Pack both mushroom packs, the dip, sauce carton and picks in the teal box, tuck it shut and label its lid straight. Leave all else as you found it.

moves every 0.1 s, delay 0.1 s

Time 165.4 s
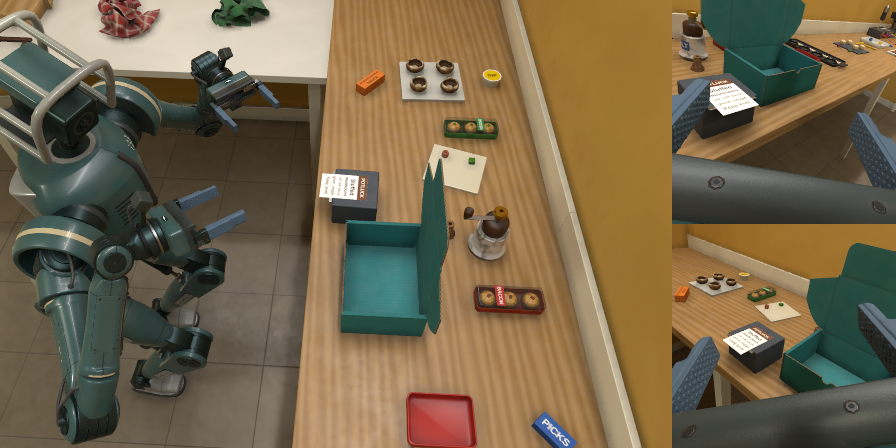C555 R454687394581506558556464425110e393739315 L455715479564508423423502436110e403779546

hold
R500498500 L500498500
R500493500e500493500 L500492500e500493500
R500485500e499485500 L500485500e499485500
R500479500e500479500 L500479500e500479500
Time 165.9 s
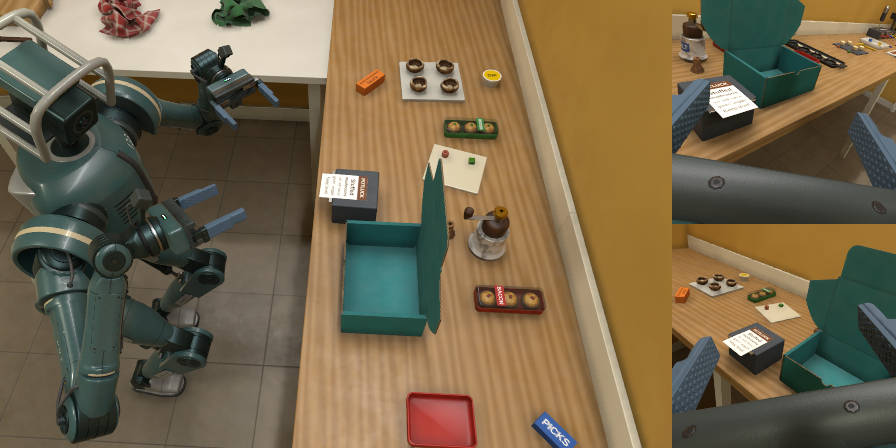C555 R454682394581506558556464425110e393736315 L455710479564508423423502436110e403775546

R500474500e503476501 L500475500e504475502
R500475500e504476501 L500475500e504475502
R500478500e501478500 L500478500e501478501
R500480500e499480500 L500480500e499480499
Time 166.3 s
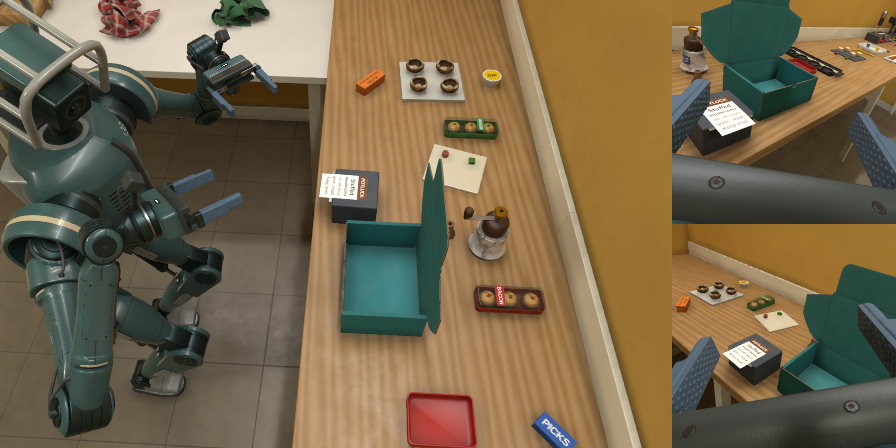C555 R454672394581506558556464425110e394726315 L455700479564508423423502436110e404765547

R500479500e500479500 L500479500e500479499
R500479500e500479500 L500479500e499480500
R500478500e500478500 L500478500e500478500
R500478500e500478500 L500478500e500478500
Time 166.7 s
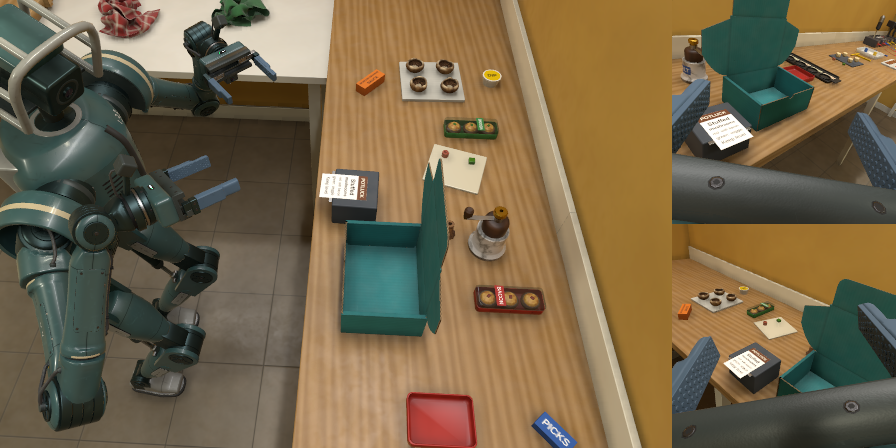C555 R454662394581506558556464425110e394717315 L455690479564508423423502436110e404756547

R500479500e499479500 L500480500e499480500
R500482500e498481499 L500483500e497482499
R500488500e495485499 L500487500e494487497
R500494500e496492499 L500493500
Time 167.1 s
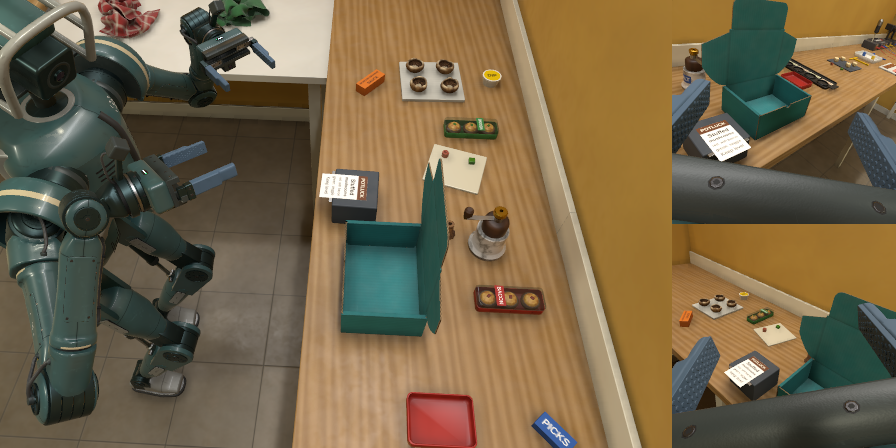C555 R454656394581506558556464425110e393709315 L455684479564508423423502436110e403748546

R500499500
hold
hold
hold
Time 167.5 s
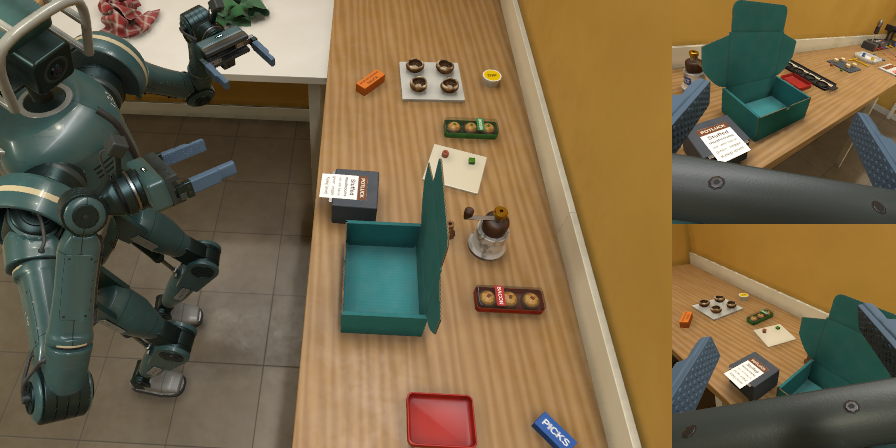C555 R454656394581506558556464425110e392708315 L455683479564508423423502436110e403748546

L508505500501498502500
L519511500502495505495
L531517500503492507500
L540522501504490509492
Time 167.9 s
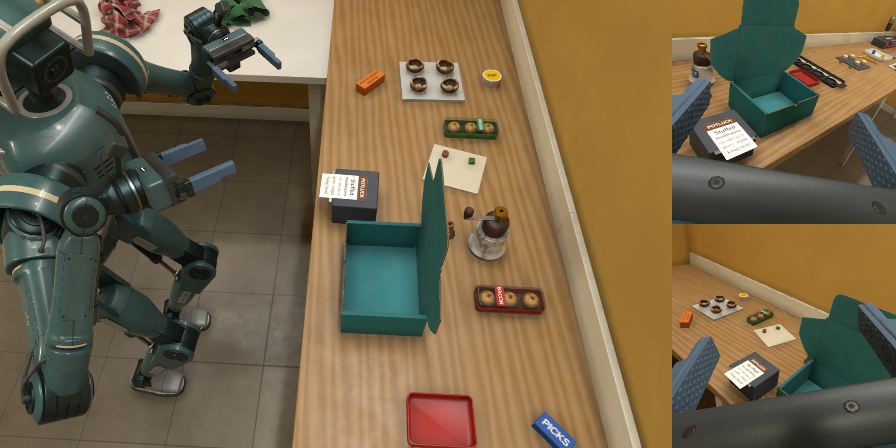C555 R454656394581506558556464425110e392708315 L463688479568514428428499431105e404746546

L545525501505489511500
L547526501506488512496e521491492
L547527501506487512500e523493487
L547528501505487512496
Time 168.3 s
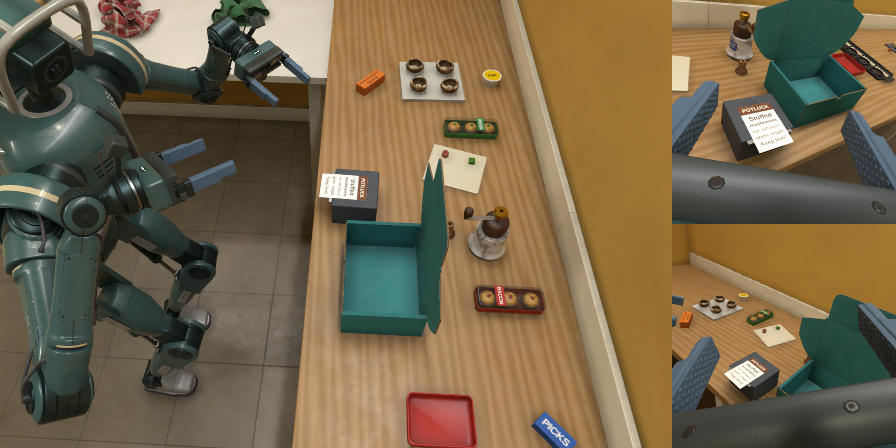C555 R454656394581506558556464425110e392708315 L483699479576531443441494419098e413743543

L547528501505487512500
L546527501505487512496
L546527501506487512500
L546527501506488512496
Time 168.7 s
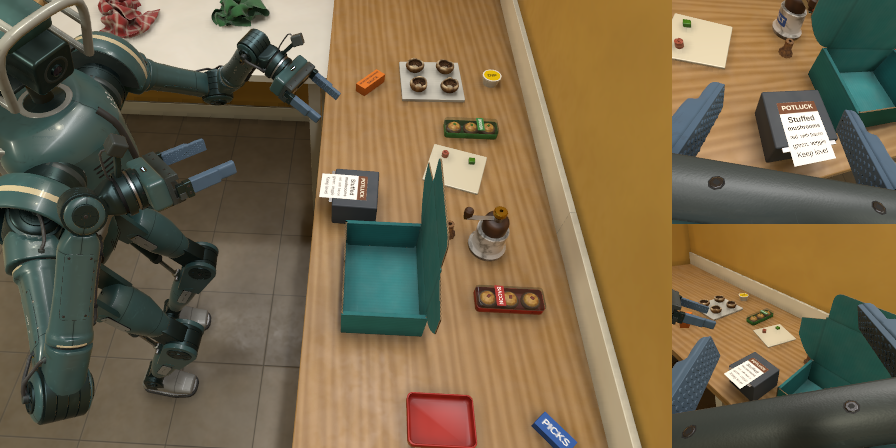C555 R454656394581506558556464425110e393708315 L506712480578550463462493408086e422739536

L546527501505488512500
L545527501505487512497e524487472
L544527500506487511500e524485469
L543526499506488511496e524476474
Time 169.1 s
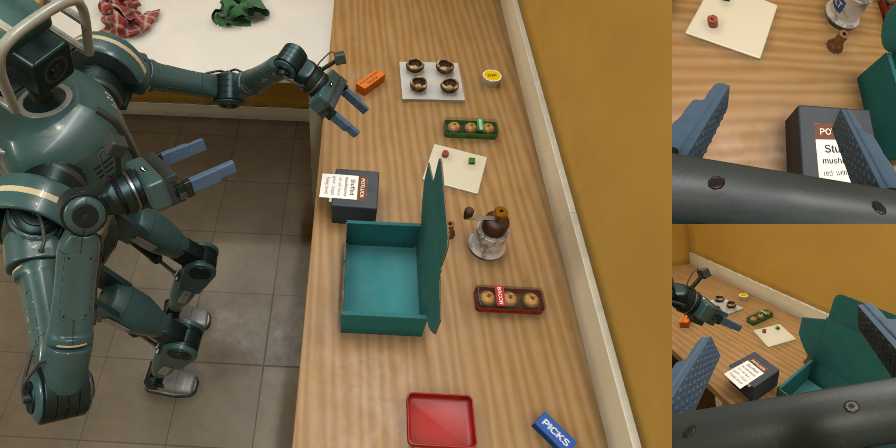C555 R454656394581506558556464425110e393708315 L523722481575564480478495403083e433733525

L541525499505489511500e523466482
L537521500504490510500e521462485
L528516500503492507500e516468487
L518510500502494504500e510477490
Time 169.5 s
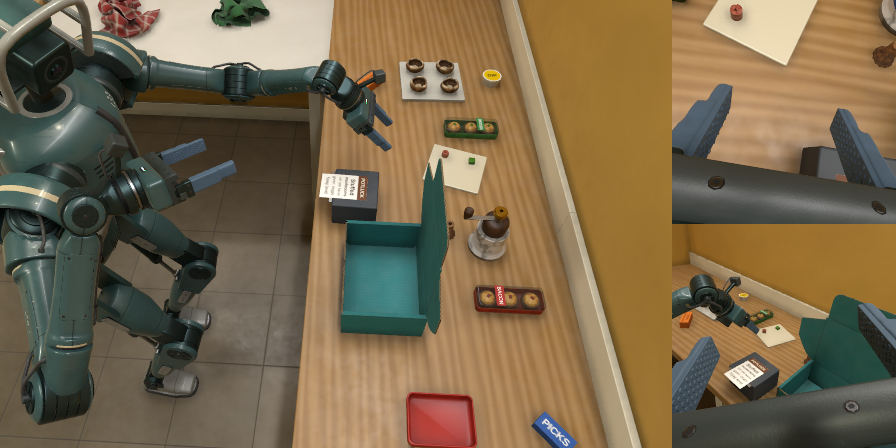C555 R454656394581506558556464425110e393708315 L539732482566575496495500400079e441718518

L508504500501497502500
hold
hold
hold
hold
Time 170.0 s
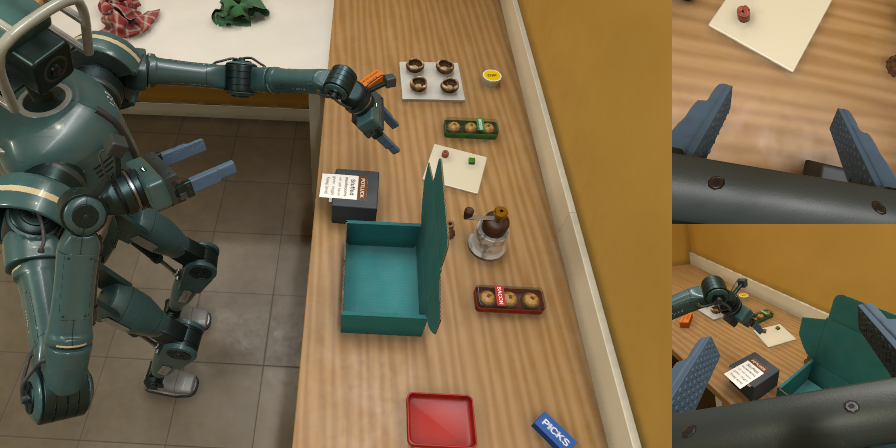C555 R454656394581506558556464425110e392708315 L541733482565576498496500400079e442715516

B501502500
B504505500
B507508500
R501500501 B509511500
L501501500 B511515500
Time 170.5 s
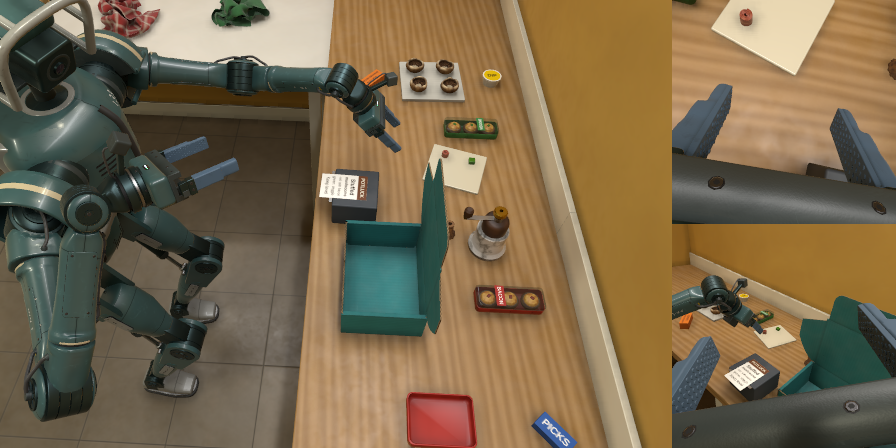C555 R457656397581506558556464425110e395708318 L543733485566576498496500400079e445715519

B514518500
B517521500
B519523500
B521526500
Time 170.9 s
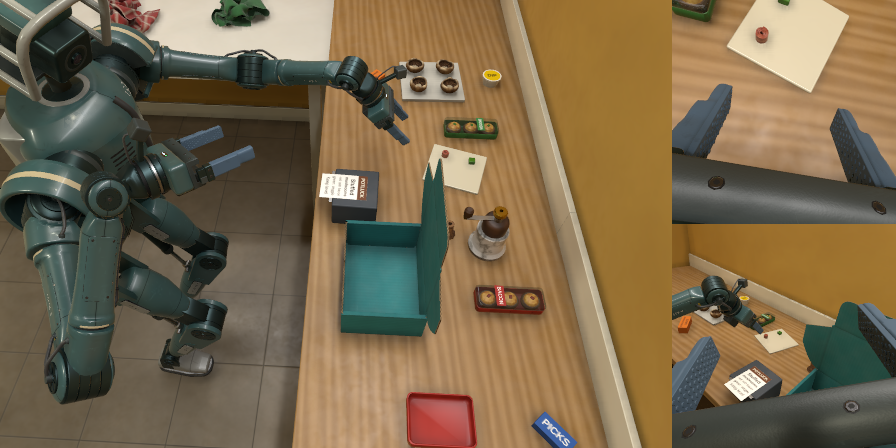C555 R463655404581506558556464425110e402708326 L550733492566576498496500400079e452715527

B522529500
B524531500
B526533500
B528535500
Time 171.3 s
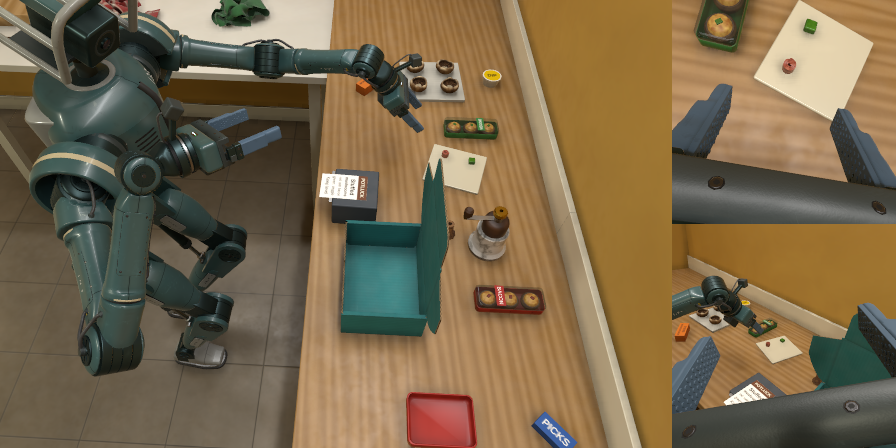C555 R473655416581506558556464425110e413708339 L560733504566575498496500400079e463715540

B529536500
B530537500
B530538500
B531539500
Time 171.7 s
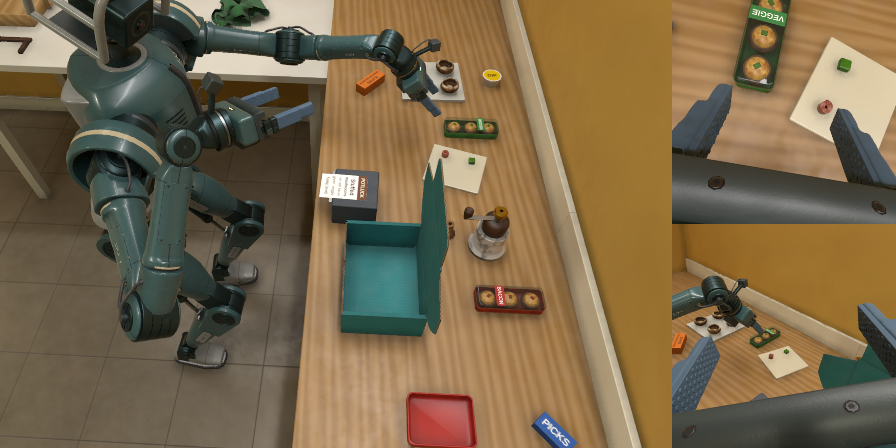C555 R488655433581506558556464425110e427708354 L575733521565576498496500400079e477715555

B531540500
B531540500
B531539500
B531539500
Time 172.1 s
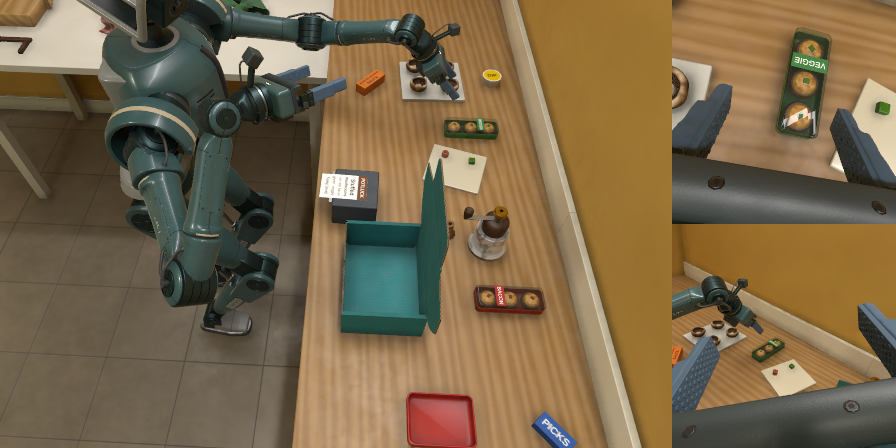C555 R502655450581506558556464425110e441708371 L589733538565576498496500400079e491715572

B530538500
B529537500
B528536500
B527534500
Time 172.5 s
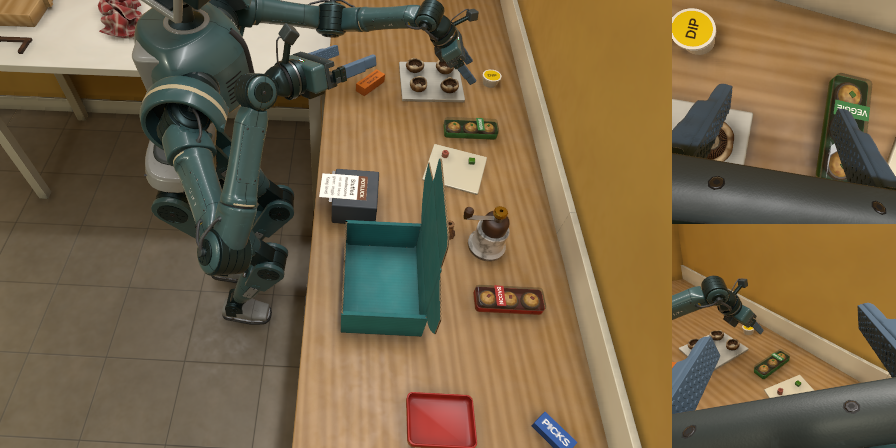C555 R514655464581506558556464425110e454708386 L601733552565576498496500400079e504715587

B526532500
B524530500
B522528500
B520526500
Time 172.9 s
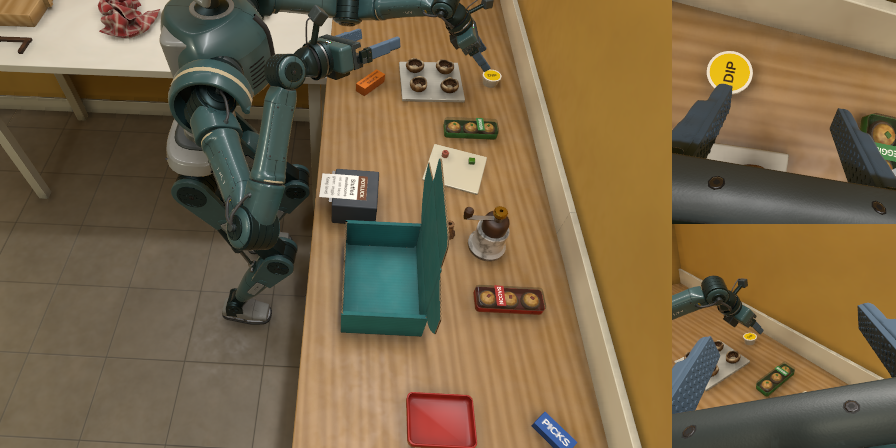C555 R527655478581506558556464425110e465708399 L614733566565576498496500400079e516715600

B518523500
B516520500
B513517500
B511513500
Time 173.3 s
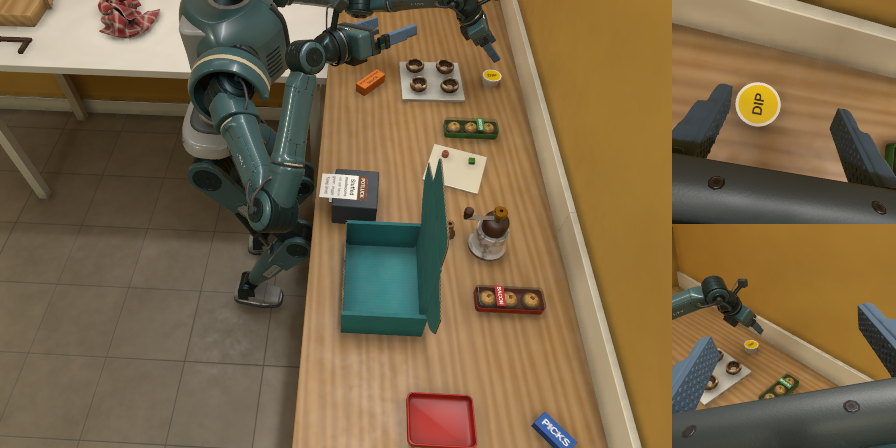C555 R534655487581506558556464425110e473708408 L621733575565576498496500400079e523715609

B508510500
B506507500
B503504500
hold
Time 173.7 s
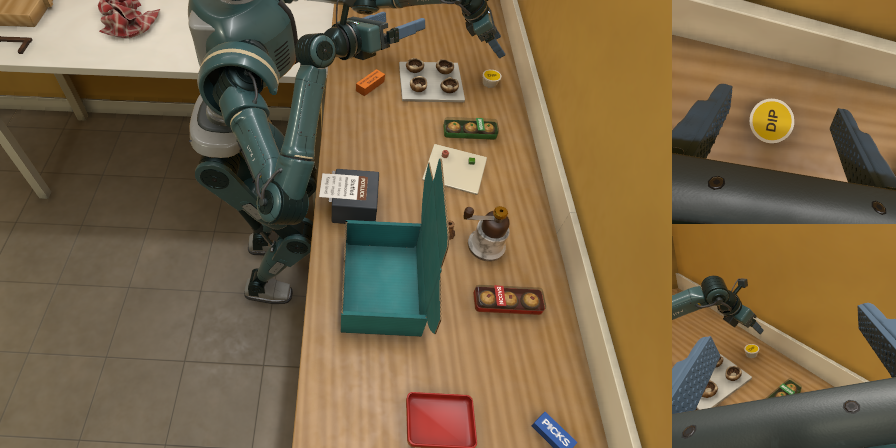C555 R537655490581506558556464425110e476708411 L624733578565576498496500400079e526715612

hold
R506507502500502503500 L501508501
R514517506500505506495 L503516502
R523527511500507509500 L503519503
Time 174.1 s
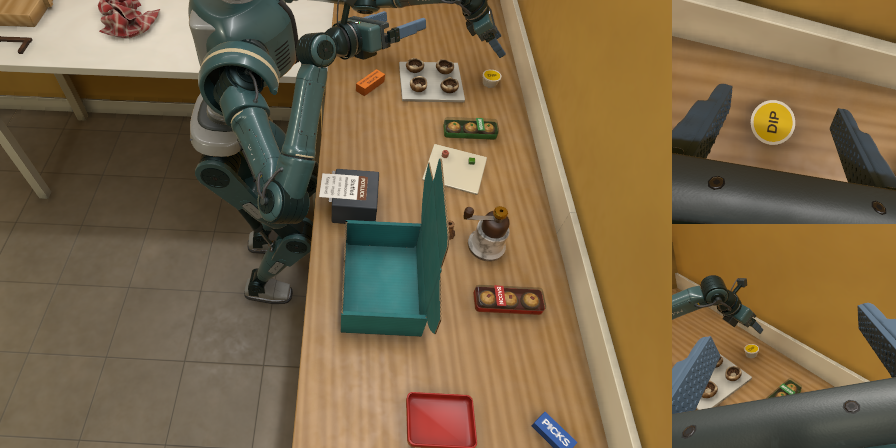C555 R539658490582509556555466424109e478708412 L624735578565576498496500400079e525717612

R529535513500509512496 L502515501
R532539514501511514500 L501509501
R533541514501512515496
R533541514500512515500
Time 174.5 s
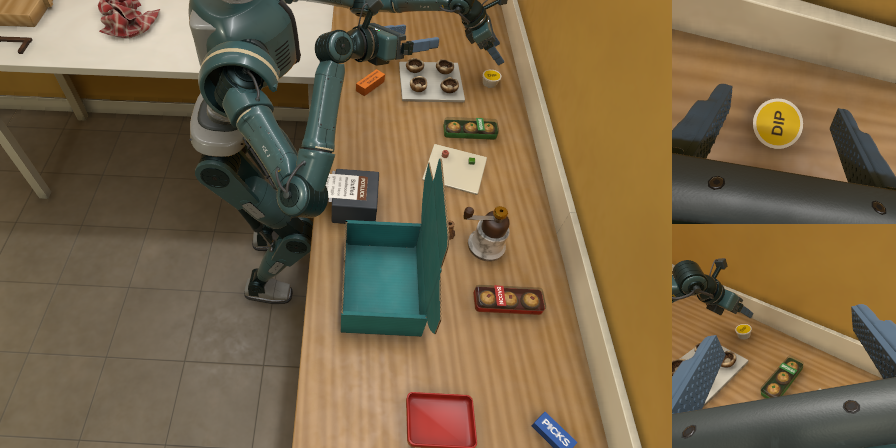C555 R552673496587523544549476416097e490710419 L625740579566576498496500400079e525718612

R533541515500511515497
R533541515500511514500
R532542515500511514496
R532542515500512515500
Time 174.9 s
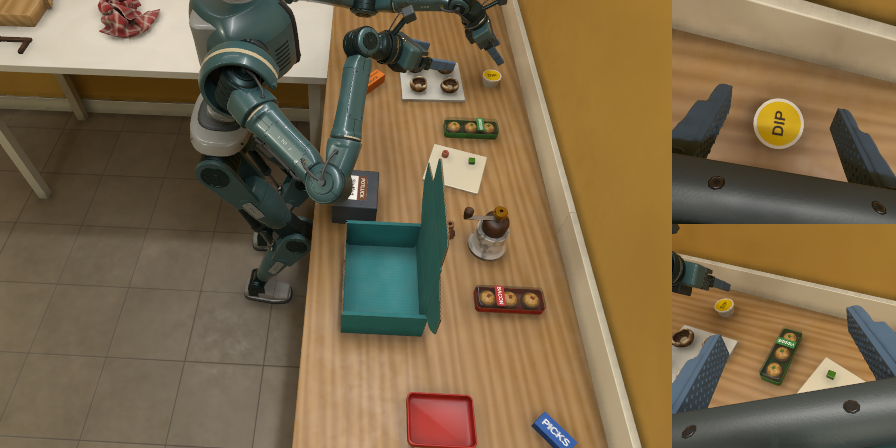C555 R566690502586542530539486409091e503714431 L625740579565576498496500400079e525718612

R532541515500512515496
R531540515501511514500
R531541514501511514497
R531541514500512515500
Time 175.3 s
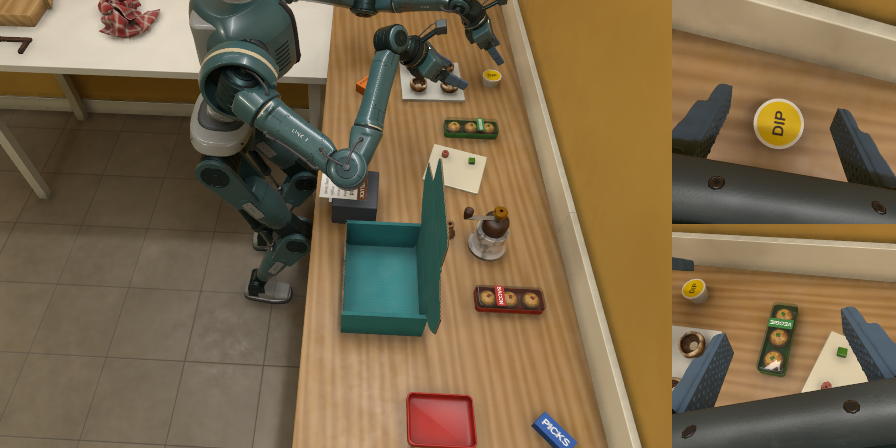C555 R582710509577562515522495403083e512717445 L625740579566576498496500400079e525718612

R531541515500512515496
R531540516501511515500
R531540515501511514497
R529537514501511513500
